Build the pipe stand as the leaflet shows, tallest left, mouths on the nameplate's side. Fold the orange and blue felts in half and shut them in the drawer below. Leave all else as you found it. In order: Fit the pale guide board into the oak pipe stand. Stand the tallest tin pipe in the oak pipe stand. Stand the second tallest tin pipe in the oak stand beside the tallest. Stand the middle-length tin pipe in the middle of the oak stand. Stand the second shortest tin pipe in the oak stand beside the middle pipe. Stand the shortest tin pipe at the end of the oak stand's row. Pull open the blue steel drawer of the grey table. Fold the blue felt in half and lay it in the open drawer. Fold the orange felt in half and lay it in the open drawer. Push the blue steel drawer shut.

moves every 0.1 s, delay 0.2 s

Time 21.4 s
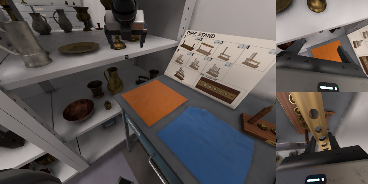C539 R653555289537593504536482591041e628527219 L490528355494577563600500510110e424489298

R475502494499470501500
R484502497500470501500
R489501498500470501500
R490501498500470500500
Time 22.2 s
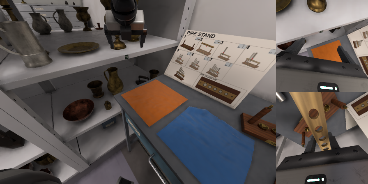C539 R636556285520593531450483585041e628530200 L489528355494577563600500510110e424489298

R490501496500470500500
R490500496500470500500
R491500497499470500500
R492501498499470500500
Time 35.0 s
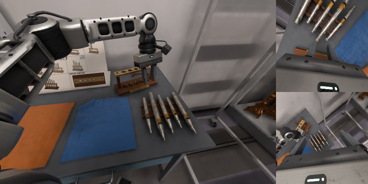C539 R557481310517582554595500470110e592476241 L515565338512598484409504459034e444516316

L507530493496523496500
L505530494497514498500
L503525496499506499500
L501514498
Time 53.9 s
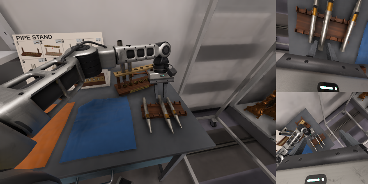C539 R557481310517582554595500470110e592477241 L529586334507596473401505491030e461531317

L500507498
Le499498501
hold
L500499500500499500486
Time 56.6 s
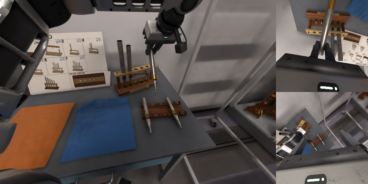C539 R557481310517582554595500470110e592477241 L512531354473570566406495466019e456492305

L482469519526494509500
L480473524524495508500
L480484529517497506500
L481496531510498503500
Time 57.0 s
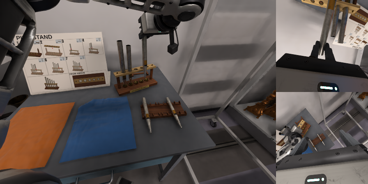C539 R557481310517582554595500470110e592477241 L504517362459537584410499457019e457486301

L485503528
L489505521
L494503510500500500500
L498501503
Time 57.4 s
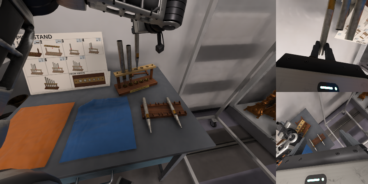C539 R557481310517582554595500470110e592477240 L497517374457528586411500455019e454489304

hold
hold
L501511499
L501522499e504505503
L500529500
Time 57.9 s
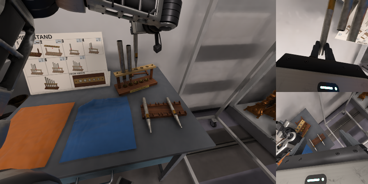C539 R557481310517582554595500470110e592477241 L497519375457528586411500455019e454490304

L500530499
L500532499
L500531500
L500528500
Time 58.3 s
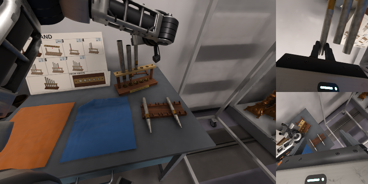C539 R557481310517582554595500470110e592476241 L497532374457528586411500455019e455495307

L500523500
L500517500
L500512500500500500510
L500507499500500500505
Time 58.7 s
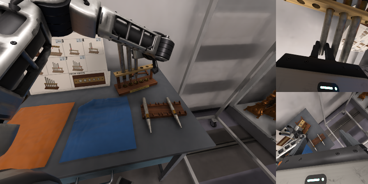C539 R557481310517582554595500470110e592476241 L497541375457528586411500455019e457499310

hold
L500500500
hold
hold
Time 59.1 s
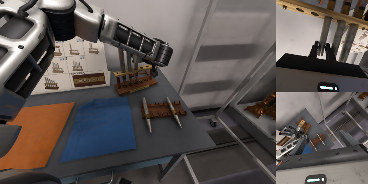C539 R557481310517582554595500470110e592476241 L497544375457528586411500455024e457500310

hold
L504496492
L509493483
L513491474499500500500e510489493
L514491467497500500504
L509494461488501498500
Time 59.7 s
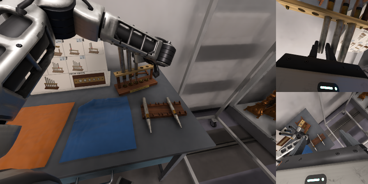C539 R557481310517582554595500470110e592476241 L500542370457528586411500455024e459498308

L501499458479502495500
L495501459474502493500e477482492
L494504462473502493500e477485492
L497508466473503492500e476496498
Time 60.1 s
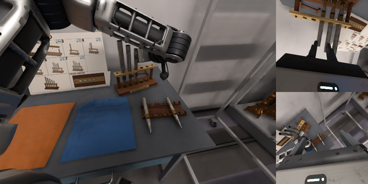C539 R557481310517582554595500470110e593476241 L502540352461548578410495458028e454492305

L498512471472504492500
L499514477472505492500
L501516481473505491500
L503519485474505490500
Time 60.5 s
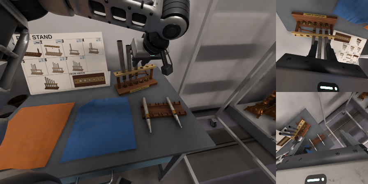C539 R557481310517582554595500470110e593477241 L501544338471579554407489466028e444493306

L504522489474505490500
L506524495475505489500
L508527499475506489500
L509531504476506488500
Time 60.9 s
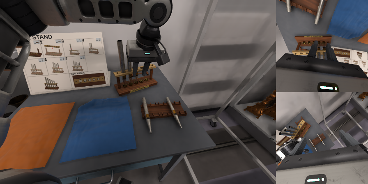C539 R557481310517582554595500470110e592477241 L503554332490598516402493479028e437503311

L510534506477506488500
L509539506480505490500
L508541503485504492500
L505535500492502495500
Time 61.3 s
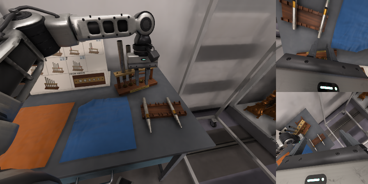C539 R557481310517582554595500470110e593477241 L506567334505599485401503488028e437518316

L502525498497501498500
L501513499
hold
hold
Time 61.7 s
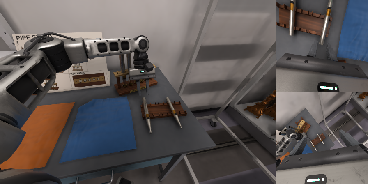C539 R557481310517582554595500470110e592477241 L508580334510596473401508490028e438526317

hold
L500500500
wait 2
L500507498500500501500
L501513496500500502500e504502501
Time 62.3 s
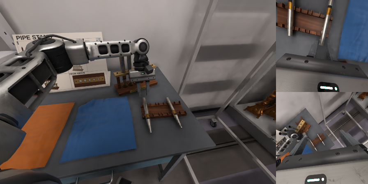C539 R557481310517582554595500470110e592477241 L508581334510596473401508490028e438526317

L502516495e504502501
L502515495
L501514495
L500512496
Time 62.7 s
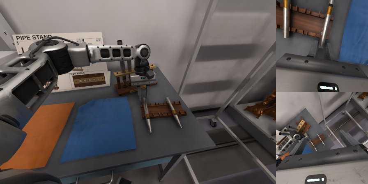C539 R557481310517582554595500470110e592477241 L509587332508596473401506490028e439527317

L500507498
hold
hold
L500500500500500500486
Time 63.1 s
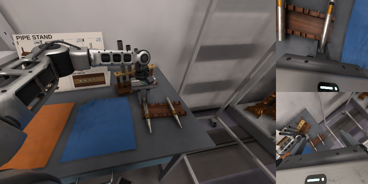C539 R557481310517582554595500470110e593477241 L509590331508596473401506490028e439529317

hold
hold
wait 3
L500488501
L501475501
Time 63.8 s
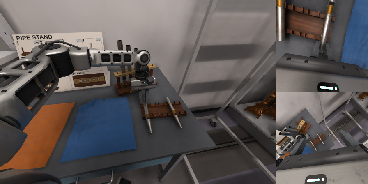C539 R557481310517582554595500470110e593477241 L509590331508596473401506490017e439529317

L501465504503500501500
L501460507507499503500e503474497
L502458512514497505500
L503457518521495507500
